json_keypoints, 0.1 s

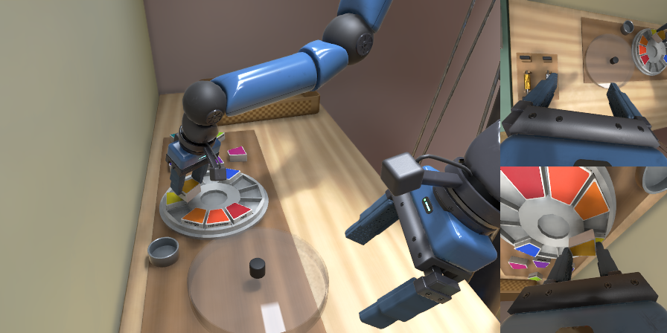R 579 -257 86, 13 -39 -91, 94 34 -1, 45. L 494 197 213, 40 -37 -84, -47 -87 16, 94. Base. Camera 726 409 528, -35 -78 -52, -91 42 -3
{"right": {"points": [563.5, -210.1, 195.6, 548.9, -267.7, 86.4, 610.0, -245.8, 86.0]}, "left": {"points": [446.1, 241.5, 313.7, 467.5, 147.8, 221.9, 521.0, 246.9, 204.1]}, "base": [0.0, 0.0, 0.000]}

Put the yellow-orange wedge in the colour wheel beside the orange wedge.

{"right": {"points": [587.7, -188.6, 187.7, 572.0, -243.6, 78.0, 629.6, -226.8, 77.8]}, "left": {"points": [445.9, 241.6, 313.7, 467.3, 147.9, 222.0, 520.8, 246.9, 204.1]}, "base": [-0.1, -0.1, 0.000]}
